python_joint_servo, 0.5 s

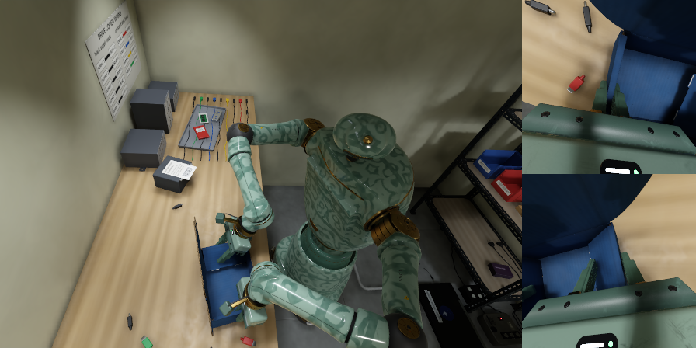R joints 118 4 -103 94 -141 95 75, 579 39 906, 56 -2 -83, -14 -99 -7, 44. L joints 124 47 -111 104 -116 83 25, 584 233 896, 27 -3 -96, -13 -99 -1, 9. Torso joints 198. Base. Camera 696 425 1714, -34 -60 -73, -91 40 10
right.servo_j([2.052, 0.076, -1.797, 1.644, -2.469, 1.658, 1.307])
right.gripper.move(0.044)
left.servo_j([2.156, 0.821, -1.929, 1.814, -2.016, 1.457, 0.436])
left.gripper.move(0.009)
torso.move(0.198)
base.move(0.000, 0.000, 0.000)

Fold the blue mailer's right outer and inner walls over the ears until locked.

right.servo_j([2.110, -0.052, -1.915, 1.522, -2.394, 1.775, 1.129])
right.gripper.move(0.028)
left.servo_j([2.156, 0.820, -1.925, 1.812, -2.007, 1.456, 0.427])
left.gripper.move(0.006)
